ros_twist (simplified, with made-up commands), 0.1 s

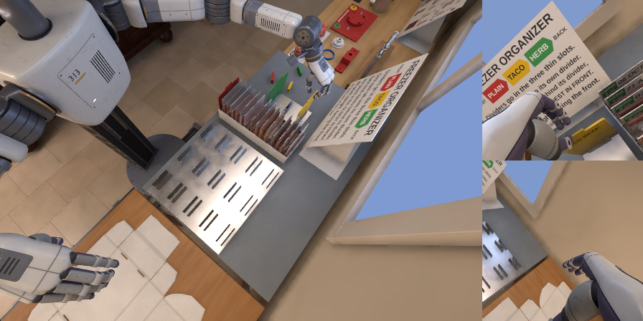R 450 -401 465, 0 0 -100, 100 0 0, 96, tips 15 -12 123, 21 106 124, 4 106 125, -13 107 122, -28 104 102. L 770 330 204, 0 0 -100, -95 31 0, 15, tips 15 -32 124, 24 -62 125, 7 -62 125, -10 -40 66, -22 -39 59. Base. Camera 707 -277 906, -12 33 -94, 93 37 1

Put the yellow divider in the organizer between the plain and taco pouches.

right_twist: {linear: {x: 0.000, y: 0.000, z: 0.000}, angular: {x: 0.00, y: 0.00, z: 0.00}}
right_gripper: {position: 0.096}
right_thumb: {thumb_x: 0.000, thumb_y: 0.000, thumb_z: 0.000}
right_index: {index_x: 0.000, index_y: 0.000, index_z: 0.000}
right_middle: {middle_x: 0.000, middle_y: 0.000, middle_z: 0.000}
right_ring: {ring_x: 0.000, ring_y: 0.000, ring_z: 0.000}
right_little: {little_x: 0.000, little_y: 0.000, little_z: 0.000}
left_twist: {linear: {x: 0.000, y: 0.000, z: 0.000}, angular: {x: 0.00, y: 0.00, z: 0.00}}
left_gripper: {position: 0.015}
left_thumb: {thumb_x: 0.000, thumb_y: 0.000, thumb_z: 0.000}
left_index: {index_x: 0.000, index_y: 0.000, index_z: 0.000}
left_middle: {middle_x: 0.000, middle_y: 0.000, middle_z: 0.000}
left_ring: {ring_x: 0.000, ring_y: 0.000, ring_z: 0.000}
left_little: {little_x: 0.000, little_y: 0.000, little_z: 0.000}
cmd_vel: {linear: {x: 0.000, y: 0.000}, angular: {z: 0.00}}
